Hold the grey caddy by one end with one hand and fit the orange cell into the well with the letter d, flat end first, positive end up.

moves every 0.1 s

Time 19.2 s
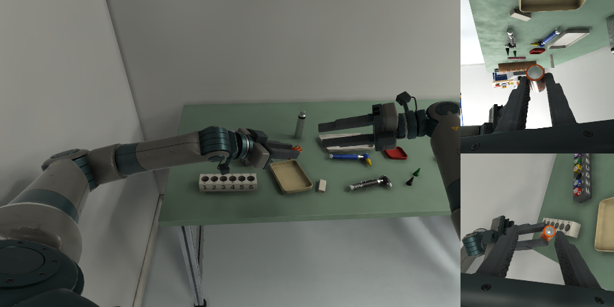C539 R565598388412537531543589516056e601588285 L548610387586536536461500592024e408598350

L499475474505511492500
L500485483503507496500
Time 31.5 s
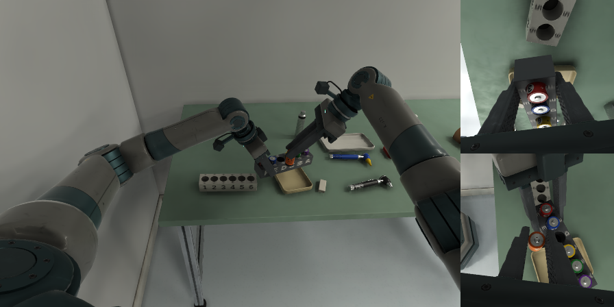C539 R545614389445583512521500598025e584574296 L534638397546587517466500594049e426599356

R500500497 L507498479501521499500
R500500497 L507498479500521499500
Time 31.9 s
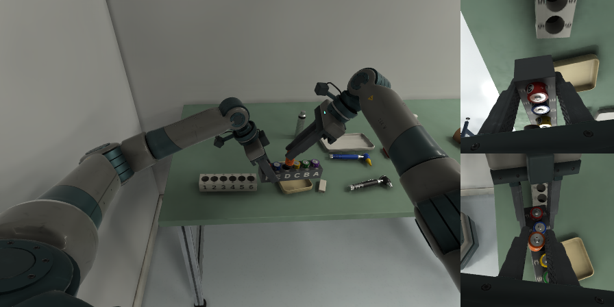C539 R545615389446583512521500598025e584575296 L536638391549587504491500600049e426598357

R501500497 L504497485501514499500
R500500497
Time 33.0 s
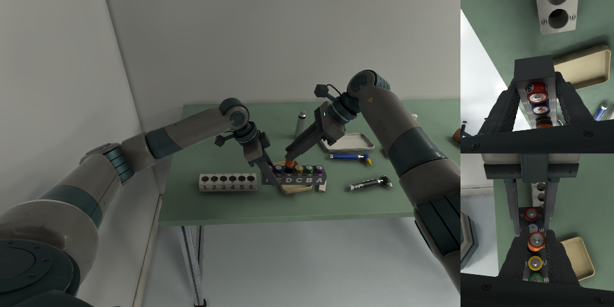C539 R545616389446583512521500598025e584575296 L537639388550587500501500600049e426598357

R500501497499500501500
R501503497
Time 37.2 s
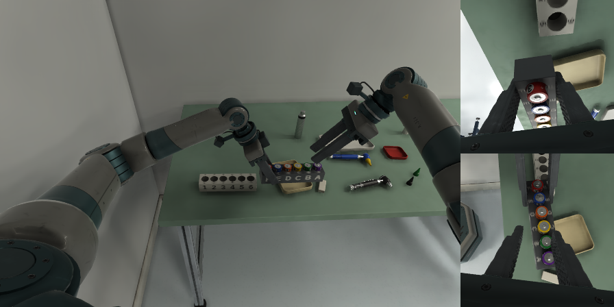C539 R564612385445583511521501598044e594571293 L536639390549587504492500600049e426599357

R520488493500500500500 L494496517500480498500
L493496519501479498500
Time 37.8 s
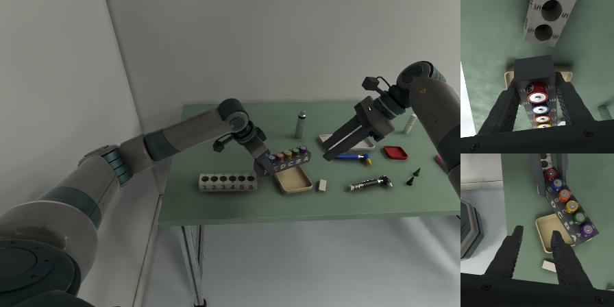C539 R569610384445583511521502598044e596569292 L533638400545587522456500590049e425600356

L493496518500479499500
L493496518501479498500
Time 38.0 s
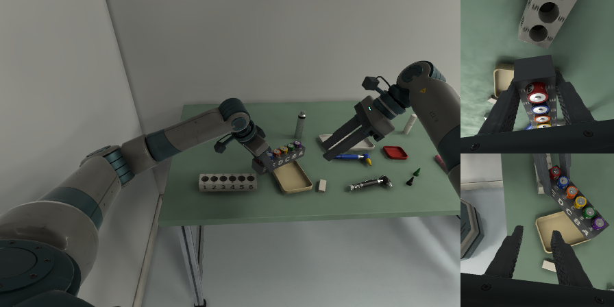C539 R569610384445583511521502598044e596569292 L532638404541587527445501583049e426600356

L493496518501478499500
L493496517501478499500e512501503
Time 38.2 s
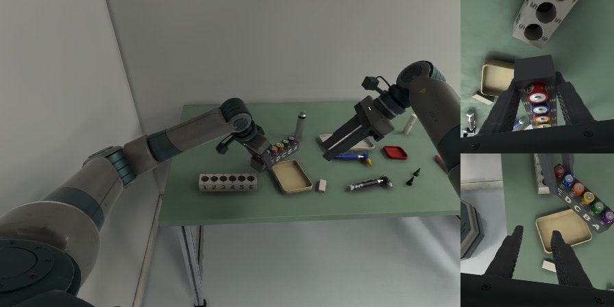C539 R569610384445583511521502598044e596569292 L530638407538587532434501575049e428601356

L493495517501478499500e514500503
L493495517501479499500e514501503
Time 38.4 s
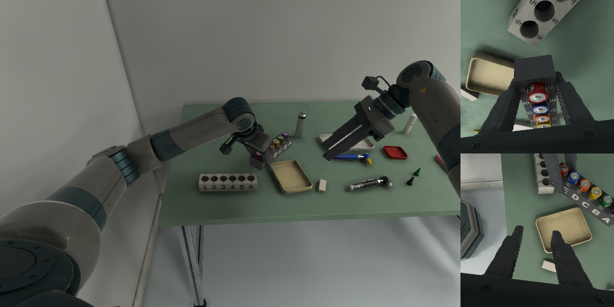C539 R569610384445583511521502598044e596569292 L529638411533587537425501566049e430600357

L492496517501479499500e516503502
L492496517501479499500e517502503
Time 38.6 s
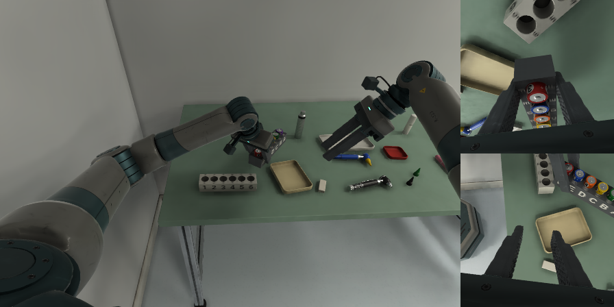C539 R569610384445583511521502598044e596569292 L528638414528587540417501556049e432601357

L492496517502479499500
L492496517502479499500
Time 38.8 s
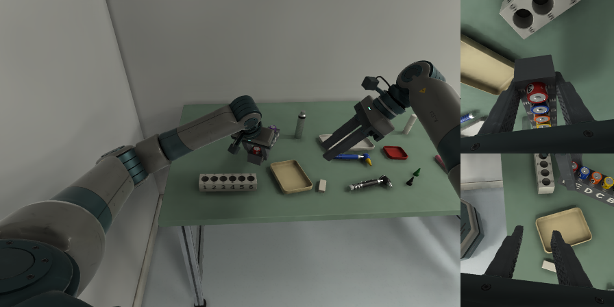C539 R569610384445583511521502598044e596569292 L526638417523587543410501544049e435601357

L492496516502479499500
L492496516501478499500
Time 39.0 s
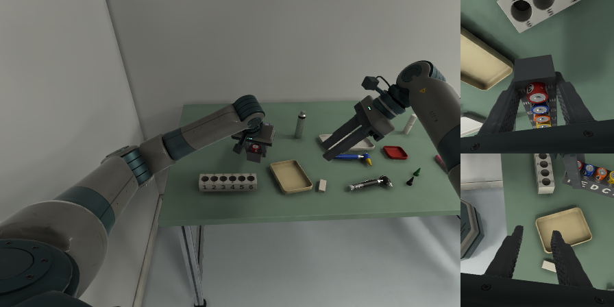C539 R569610384445583511521502598044e596569292 L525638420517587546405501532049e437601358

L492496516501478500500
L491496516501478500500
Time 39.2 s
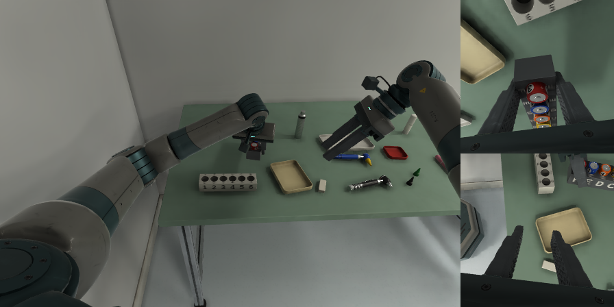C539 R569610384445583511521502598044e596569292 L523638423511587547402501519049e441601358

L492495516502479500500
L492495516502479500500
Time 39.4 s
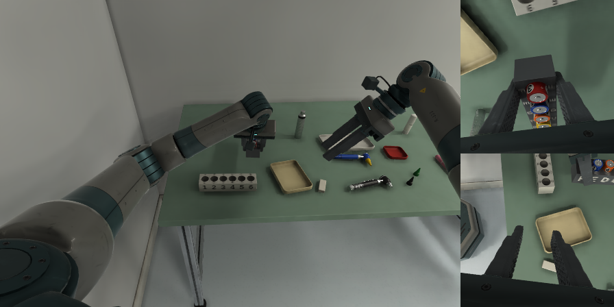C539 R569610384445583511521502598044e596569292 L522638426504588548400501506049e445601358

L492496515502479500500
L492499514501479500500
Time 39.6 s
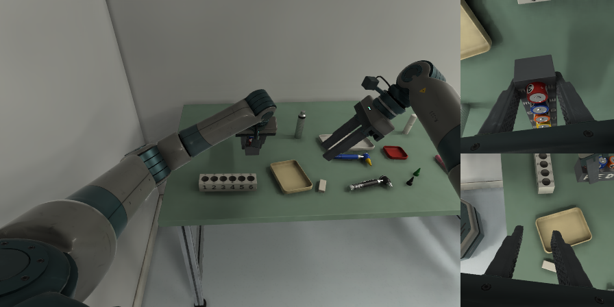C539 R569610384445583511521502598044e596569292 L520637429498588548400501494049e449601359

L492502514502479500500
L492507514502479500500
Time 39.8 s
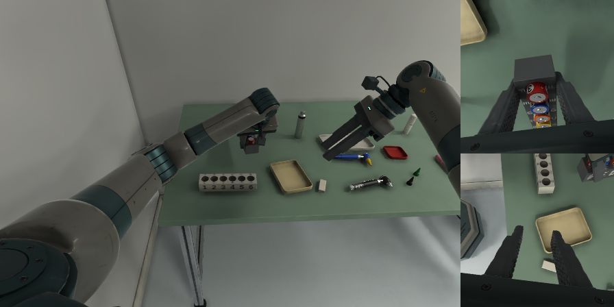C539 R569610384445583511521502598044e596569292 L519638432492588547402501481049e453601359

L493520513502482501500
L494532509501485501500e523507496
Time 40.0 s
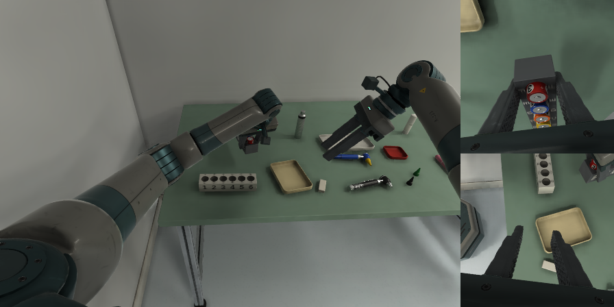C539 R569610384445583511521502598044e596569292 L518641435486588546405501469049e457601359

L496539505e516510495
L498537501502496500500e510513494
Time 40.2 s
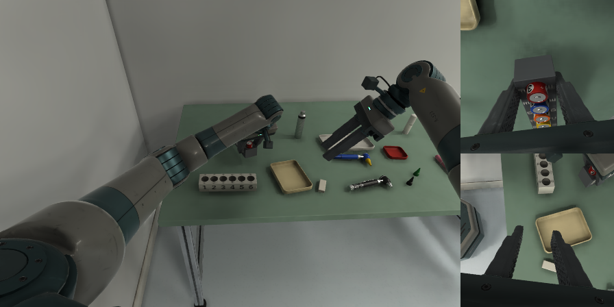C539 R569610384445583511521502598044e596569292 L517648436482588544407500462049e460603358

L499528499e506512495
L500518498e506508497
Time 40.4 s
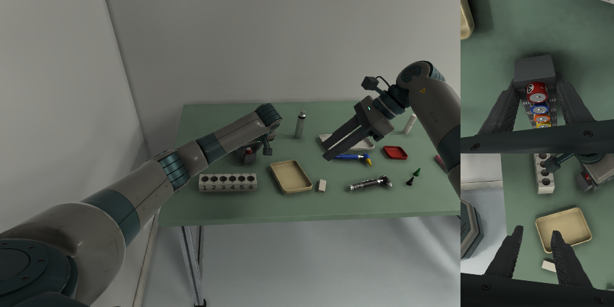C539 R569610384445583511521502598044e596569292 L517654436482588545408501461049e460605357

L500507498e506504499
Le505500500
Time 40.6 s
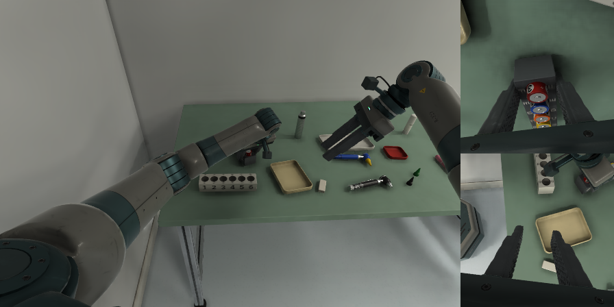C539 R569610384445583511521502598044e596569292 L517657437482587546408501461049e460606356

L501499497
hold
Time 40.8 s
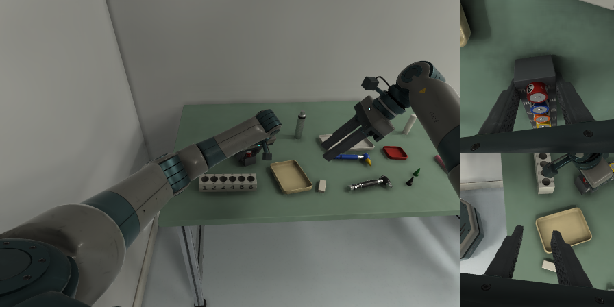C539 R569610384445583511521502598044e596569292 L517657437482587546408501461049e460606356

hold
hold
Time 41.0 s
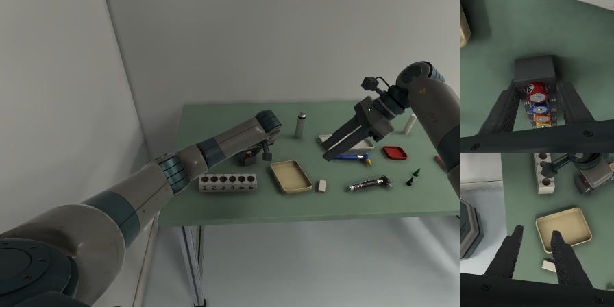C539 R569610384445583511521502598044e596569292 L517657437482587546408501462049e460606356

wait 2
R500499496e494500503
hold
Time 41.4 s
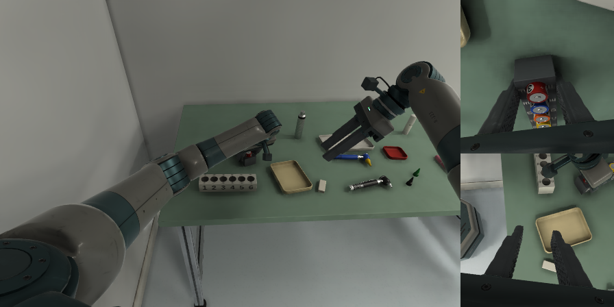C539 R569610384445583511521502598044e596569292 L517657437482587546408501462049e460606356

hold
hold
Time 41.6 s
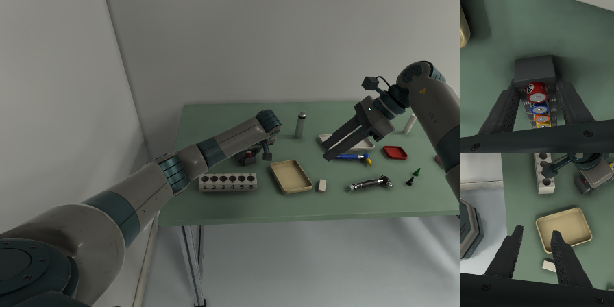C539 R569610383445583511521502598044e596570292 L517657437482587546408501461049e460606356

hold
L500499498500500501524
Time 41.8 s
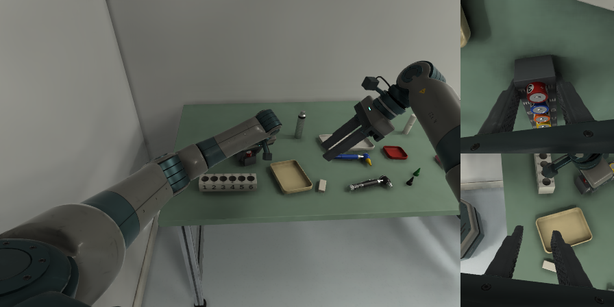C539 R569610383445583511521502598044e596570292 L517657437482587546408501461049e460606356

hold
hold
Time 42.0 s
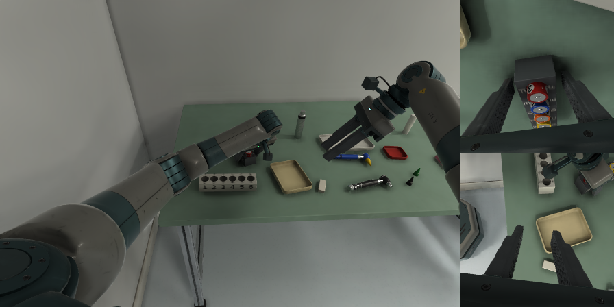C539 R569610384445583511521502598044e596570292 L517657437481586546408500461073e460606356

hold
L501495496
L503487492
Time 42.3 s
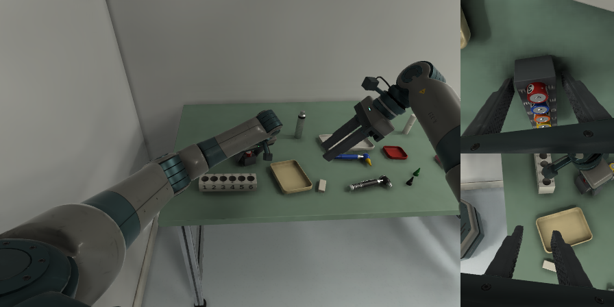C539 R569610384445583511521502598044e596570292 L517657437481587546408500462073e460606356

L505475486
L508463480
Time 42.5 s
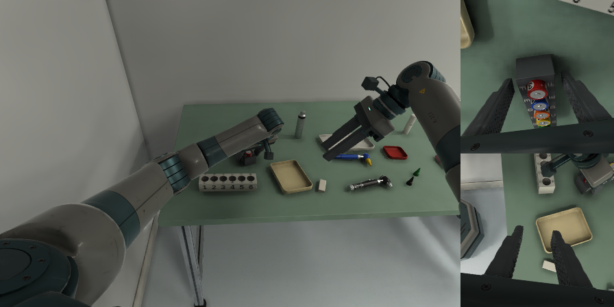C539 R569610383445583511521502598044e596570292 L518654435481587546408500461073e460606356

L509455477
L509451477e506484507
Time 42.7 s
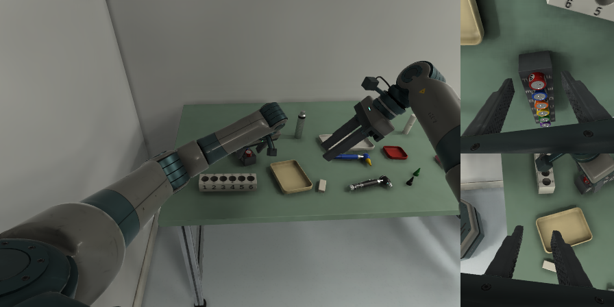C539 R569610383445583511521502598044e596570292 L519646431481586547408500462073e459604357

L508454480e507484507
L506461484e508484507
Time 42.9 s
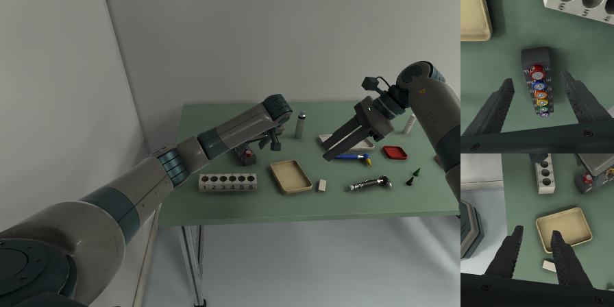C539 R569610384445583511521502598044e596570292 L521638428481586547408501462073e460602359

L504474488
hold
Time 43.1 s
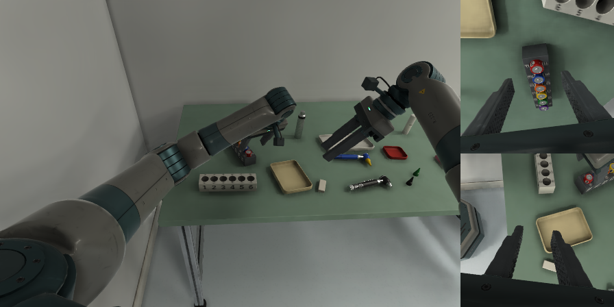C539 R569610384445583511521502598044e595570293 L521633426481586547408501462073e460600359

L501494497
hold
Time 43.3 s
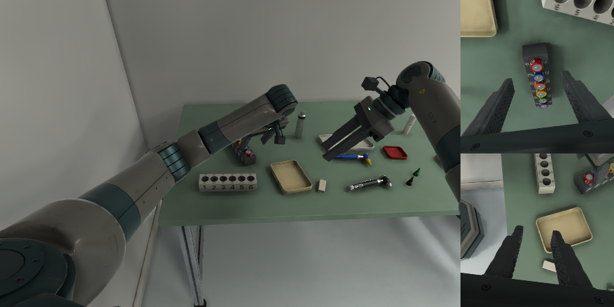C539 R569610384445583511521502598044e595570293 L521632425481587546408500462073e461599360

hold
hold
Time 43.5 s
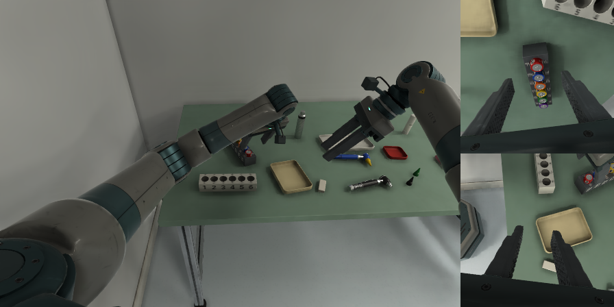C539 R569610384445583511521502598044e595570292 L522632425481587546408500461073e461599360

hold
hold
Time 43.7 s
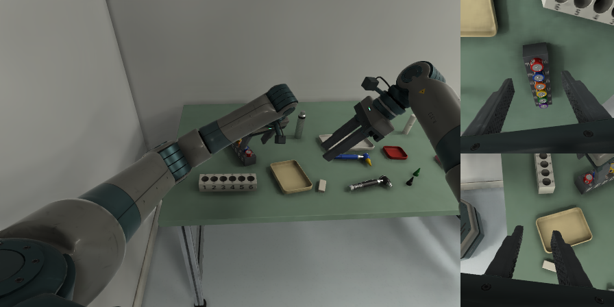C539 R569610384445583511521502598044e596570292 L522632425481587546408500461073e461599360

hold
hold
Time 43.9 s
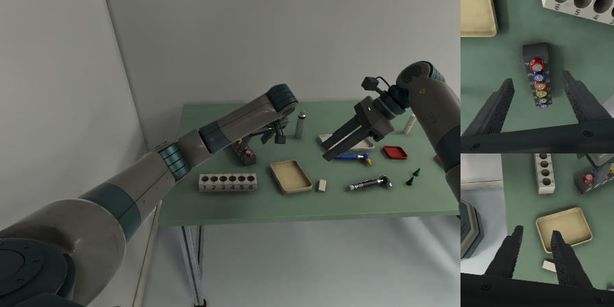C539 R569610384445583511521502598044e596570292 L522632425481587546408500461073e461599360

hold
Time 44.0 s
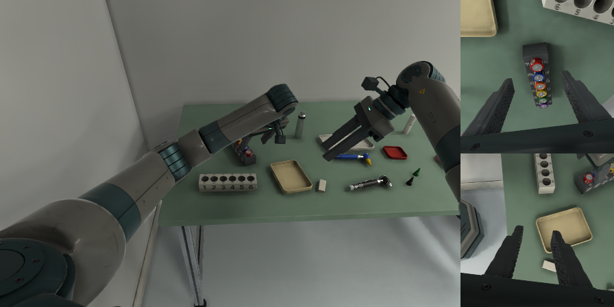C539 R569610384445583511521502598044e596570292 L522632425481587546408500461073e461599360

hold
hold
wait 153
done
